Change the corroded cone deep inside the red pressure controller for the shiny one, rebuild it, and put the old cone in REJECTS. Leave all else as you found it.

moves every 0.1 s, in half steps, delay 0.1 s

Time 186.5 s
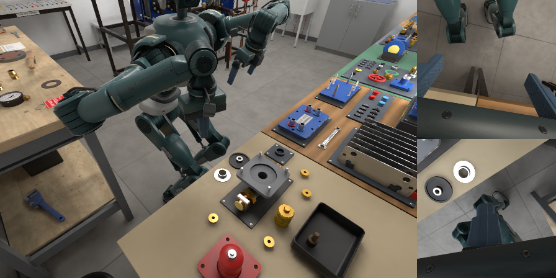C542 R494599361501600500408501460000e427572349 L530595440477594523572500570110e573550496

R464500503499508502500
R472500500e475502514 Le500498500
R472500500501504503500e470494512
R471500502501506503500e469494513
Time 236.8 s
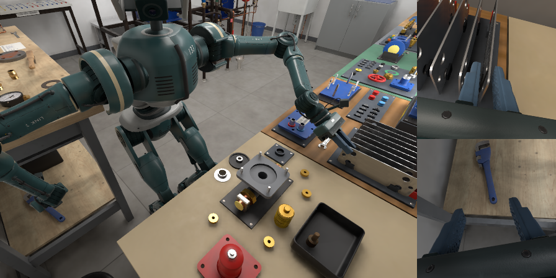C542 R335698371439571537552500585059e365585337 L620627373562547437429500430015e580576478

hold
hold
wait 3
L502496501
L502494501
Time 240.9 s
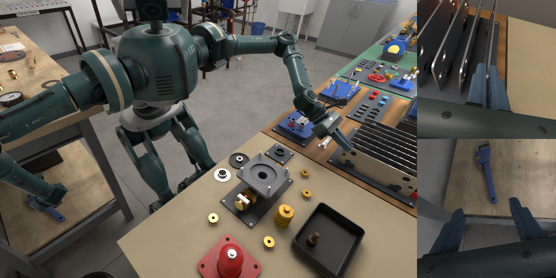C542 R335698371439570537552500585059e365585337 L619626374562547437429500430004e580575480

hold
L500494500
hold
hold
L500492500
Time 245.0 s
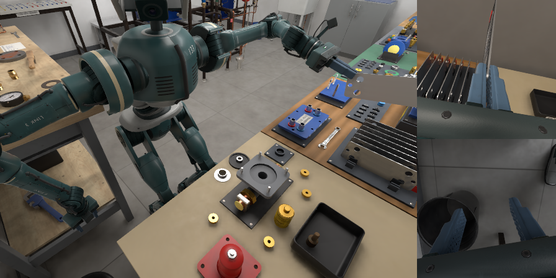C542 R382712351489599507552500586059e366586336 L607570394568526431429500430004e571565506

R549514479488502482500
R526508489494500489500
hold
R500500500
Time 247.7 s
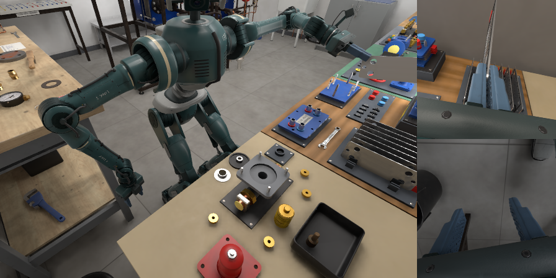C542 R421715383500600500553500585059e395590371 L638569428568526431429500430004e601565539

B497541499
B497541499
B497541500
B497540500
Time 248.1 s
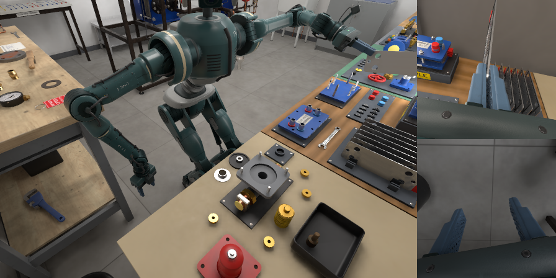C542 R432715396500600500553500585059e406590384 L649570440567526431428500430004e612565552

B497540499
B497539499
B497537500
B497535500
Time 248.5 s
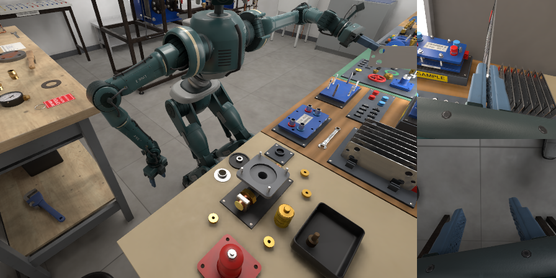C542 R443715409500600500553500585059e417590397 L660570453567526431428500430004e624565564

B497534499
B497533499
B498531500
B498528500
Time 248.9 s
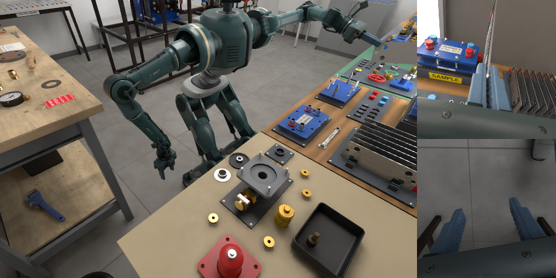C542 R453715420500600500553500585059e428590411 L670570464567526431428500430004e635565577

B498526499
B498523499
B498521500
B499518500
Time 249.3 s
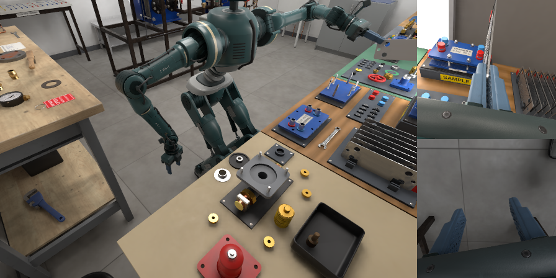C542 R459715427500600500553500585059e434590417 L676570471567526431428500431004e641565583

B499515500
B499511500
B499508500
B500505500
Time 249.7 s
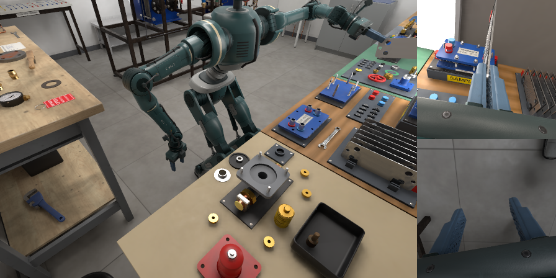C542 R463715432500600500553500585059e438590422 L680570475567526431428500431004e645565588

hold
B498501497
B495500490
B492499483
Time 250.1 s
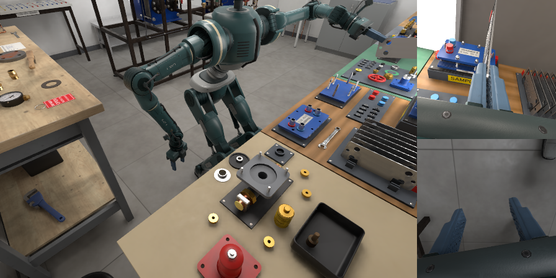C542 R463715433500600500554500584059e438589423 L680570475567526430428500431004e646565589

B488498476
B484497468
B481497461
B478497454
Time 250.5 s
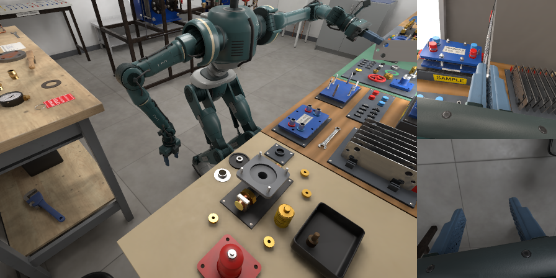C542 R452715442500600500560500580059e428589432 L672570467561526425423500437004e646565584

B475497449
B472497443
B469497438
B467497432
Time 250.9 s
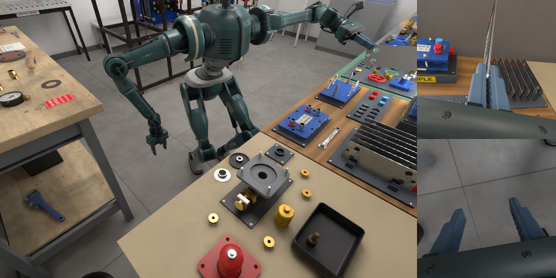C542 R432715461500600500572500570059e408589454 L653570453549526417414500449004e646565572

B465496428
B463496423
B461496420
B459496417
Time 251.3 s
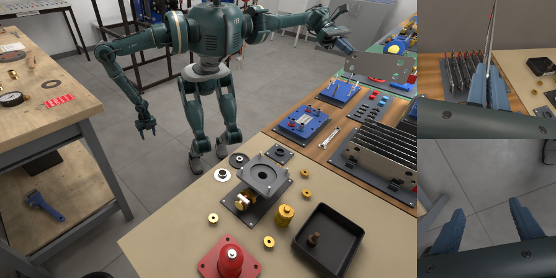C542 R407715498501600500586500550059e381589501 L620570436527526407404500472004e642565552

B458496415
B457496413
B457496412
B457496412
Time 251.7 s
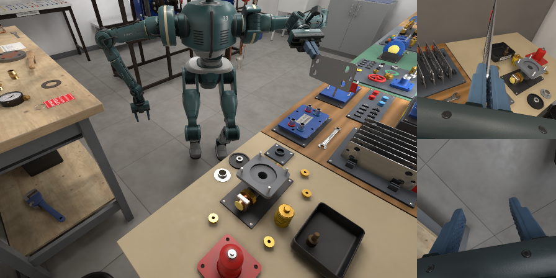C542 R393715535500600500595500530059e369589537 L587570429506526404400500493004e635565539

B458496413
B458496413
B458496415
B459497418
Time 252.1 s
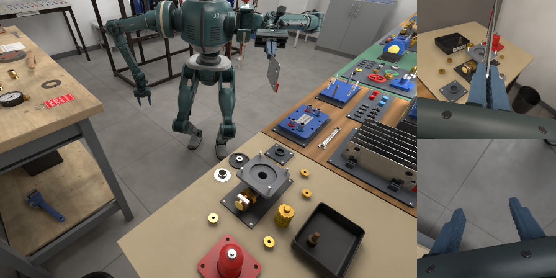C542 R388715581500600500600500505059e365589589 L549570429482526405402500519004e623565524

B461497420
B463496424
B465496428
B468496433
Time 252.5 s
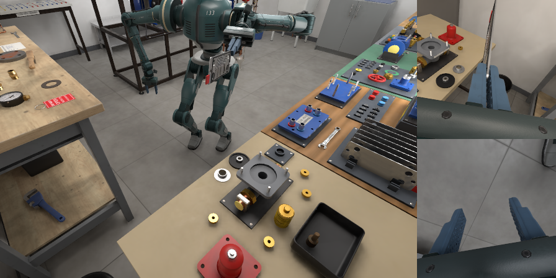C542 R394715627500600499598500480059e376589647 L511569439459526413410500543004e605565511

B470497438
B473497444
B476497451
B479497457
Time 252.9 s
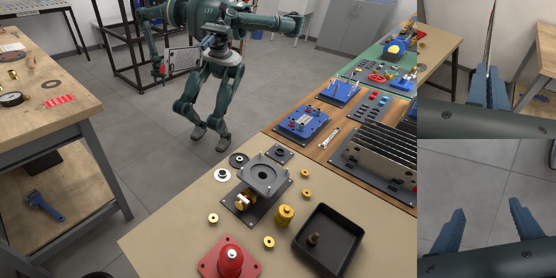C542 R403715652500600499594500466059e387589672 L491569450446526420417500556004e595565507

B482497463
B485498469
B489498477
B493499485
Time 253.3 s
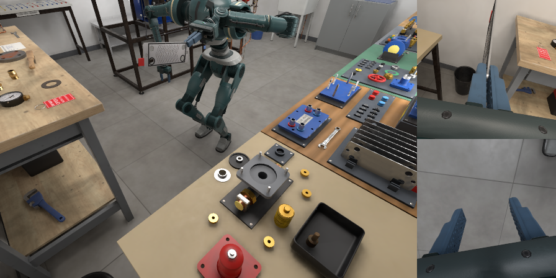C542 R412715669500600499590500456059e398589691 L478569458438526426423500564004e587565505

B496499492
hold
hold
hold
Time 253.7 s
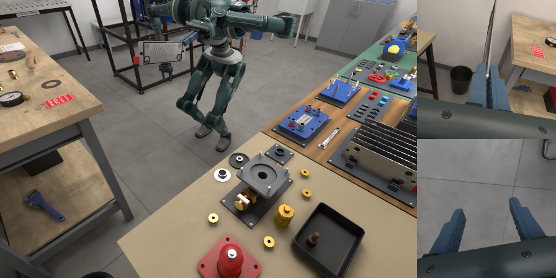C542 R414715673500600499589500454059e402589697 L475569460437526427425500566004e585565504

hold
L498498499
L483494493499502502500
L465488484501506503500
L444488473507508505500
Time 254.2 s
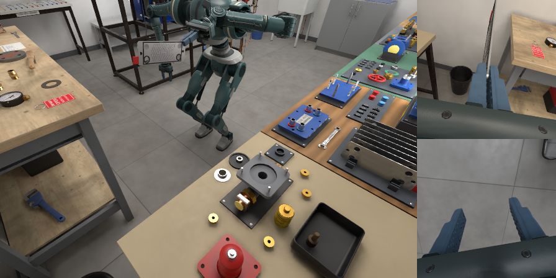C542 R413715672500600500589500454059e402589696 L474569460436526428425500566004e584565504

L428496465512510507500
L423518456520510510500
L430544453527508513500e444496478
L445570454532504513500e447502481
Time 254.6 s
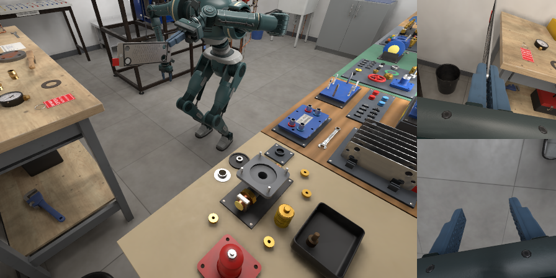C542 R413715672500600500589500454059e402589696 L460569453430529434430490571004e573561499

L456590459533500509500
L469602464534498507500
L480606468534496507500
L489606474532494506500e476528490
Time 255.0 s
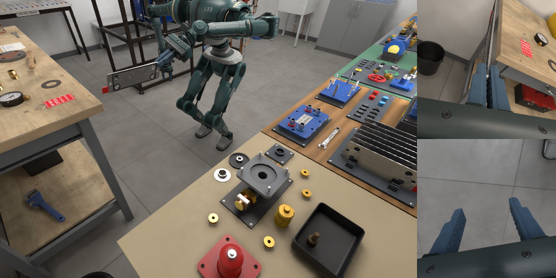C542 R413715672500600500589500454059e402590696 L451586444427539443432469567004e563564495

L495608481529494503500e475522492
L500610483529494503500
L505610487529494503500
L510610491529492503500
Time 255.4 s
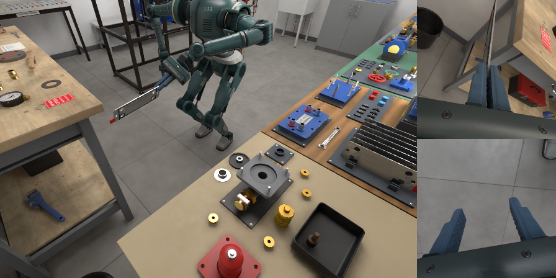C542 R413715672500600500589500454059e402590696 L449609439428548450431453555004e558569493

L512608496527492502500e483532493
L517608500527492502500e484526496
L521608502525490501500
L524606505526490500500
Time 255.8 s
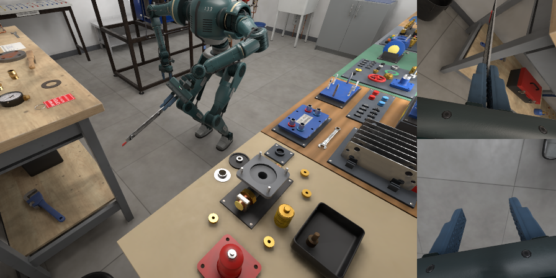C542 R413715672500600500589500454059e401589696 L452632438430557457429442540004e554576492

L527604508526490500500
L532606511525488501500
L535604514525488501500
L536600517523488501500
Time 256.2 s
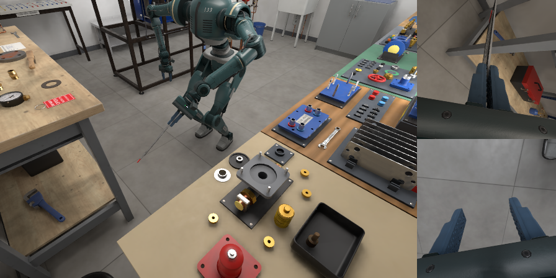C542 R413715672500600500589500454059e401589696 L457655440433564463427436522004e552584493

L539600520523488501500
L542598523523488501500
L545596527523488501500
L549594528522486500500
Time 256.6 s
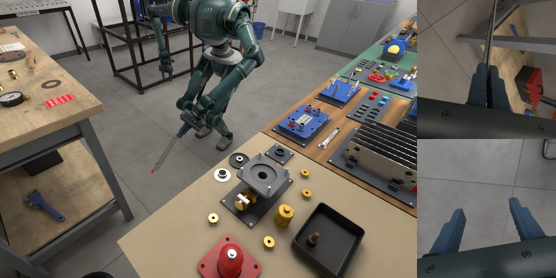C542 R413715672500600500589500454059e401590696 L465676444435570469426433504004e553595495

L550592531522486500500
L552590531522484500500
L555588535522484500500
L559586536519484501500
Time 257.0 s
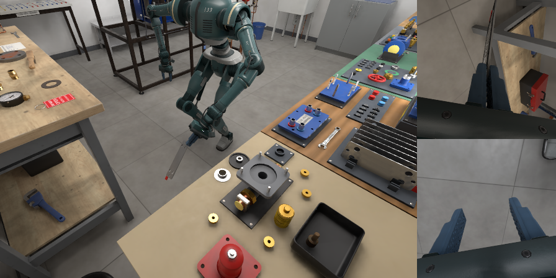C542 R413715672500600500589500454059e401590696 L476695450438575474426434486004e557607499

L557578536517484500500
L536548523511490500500
L512516509504496500500
hold
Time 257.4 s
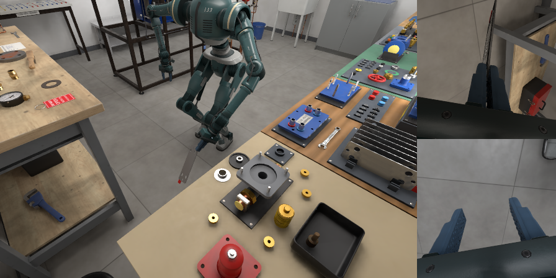C542 R413715672500600500589500454059e401590696 L487711457441577477428437470004e561617505

hold
hold
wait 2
L498498499
hold
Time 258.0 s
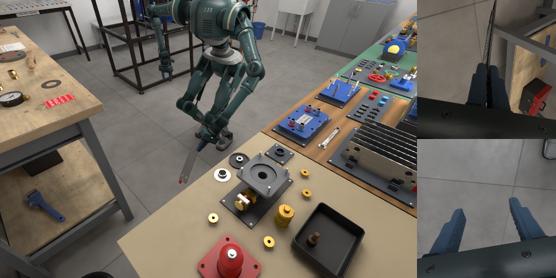C542 R413715672500600500589500454059e401590696 L487711457441578478428437470004e561616505

hold
hold
L528530516508492501500
L554562532514484501500
